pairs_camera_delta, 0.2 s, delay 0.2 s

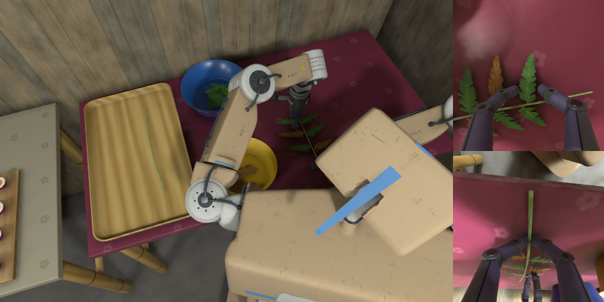R 312 38 1023, -9 9 99, -94 31 -11, 0, tips 0 -7 146, 0 9 146. L 239 -111 1105, 5 50 86, -2 -87 50, 29, tips 0 23 146, 0 -23 146. Base. Camera 949, -6 -48 -88

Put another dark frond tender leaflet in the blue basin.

R: position x=+0 y=+0 z=+0 thumb thumb_x=+0 thumb_y=+7 thumb_z=-3 index index_x=+0 index_y=-10 index_z=-4 | L: position x=+0 y=+0 z=+0 grip=-23 thumb thumb_x=+0 thumb_y=-7 thumb_z=+0 index index_x=+0 index_y=+6 index_z=+0 | base forward=+0 left=+0 turn_left=+0.0
